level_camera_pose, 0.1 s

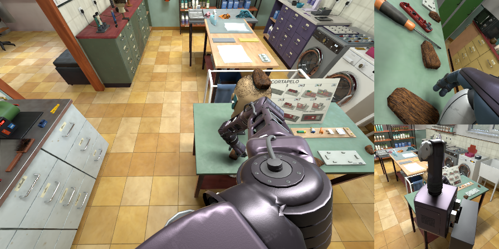R 284 745 361, 0 100 0, 88 0 -47, 62, tips 12 2 104, 20 77 106, 5 77 105, -8 34 56, -18 33 50. Base. Head -35 53. Camera 1650, 0 80 60, 100 0 0
R571686340500600500588500453062t500500500i500500500m500500500r500500500l500500500 B500500500 E500500

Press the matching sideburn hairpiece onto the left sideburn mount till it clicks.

R571688342500600500588500453062
